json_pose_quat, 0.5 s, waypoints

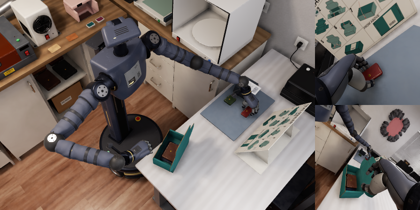R 416 -281 1053, 9 41 -91, 20 88 42, 17, tips 15 24 125, 15 69 125, 6 43 75, -10 40 66, -22 39 59. L 710 402 825, 0 0 -100, -98 18 0, 39, tips 16 -19 124, 20 -73 125, 4 -73 125, -12 -71 122, -28 -69 109. Base. Camera 869 -772 2418, -34 45 -82, 81 59 -1
{"right": {"position": [0.416, -0.281, 1.053], "rotation": [0.021, 0.110, 0.970, 0.215], "gripper": 0.017, "thumb": [0.015, 0.024, 0.125], "index": [0.015, 0.069, 0.125], "middle": [0.006, 0.043, 0.075], "ring": [-0.010, 0.040, 0.066], "little": [-0.022, 0.039, 0.059]}, "left": {"position": [0.710, 0.402, 0.825], "rotation": [0.000, -0.640, 0.768, 0.000], "gripper": 0.039, "thumb": [0.016, -0.019, 0.124], "index": [0.020, -0.073, 0.125], "middle": [0.004, -0.073, 0.125], "ring": [-0.012, -0.071, 0.122], "little": [-0.028, -0.069, 0.109]}, "base": [0.000, 0.000, 0.000]}

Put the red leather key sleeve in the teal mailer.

{"right": {"rotation": [0.021, 0.108, 0.971, 0.212], "thumb": [0.015, 0.025, 0.124], "little": [-0.021, 0.039, 0.059]}, "left": {"position": [0.698, 0.368, 0.905], "rotation": [0.002, -0.520, 0.854, -0.001], "gripper": 0.024, "thumb": [0.016, -0.050, 0.115], "index": [0.020, -0.053, 0.121], "middle": [0.004, -0.062, 0.122], "ring": [-0.013, -0.067, 0.121]}}
